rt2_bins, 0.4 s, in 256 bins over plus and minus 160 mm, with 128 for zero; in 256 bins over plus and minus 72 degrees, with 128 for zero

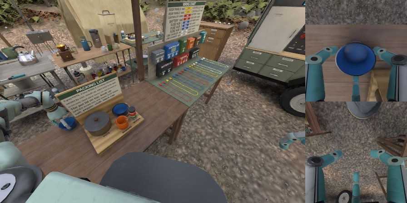R 312 -410 347, 0 0 -100, 94 34 0, 77, tips 0 -47 147, 41 24 146, -40 23 146. L 367 705 50, 0 0 -100, 100 -6 0, 95, tips 0 54 146, 48 -28 146, -49 -29 146. Base. Head 13 45. Camera 104 20 673, 69 15 -71, 22 -98 0

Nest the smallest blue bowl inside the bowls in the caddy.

0 128 128 128 128 128 128 115 128 128 128 128 128 128 128 128 128 128 128 128 128 128 128 114 128 130 128 121 132 128 134 132 128 128 128 128 128 128
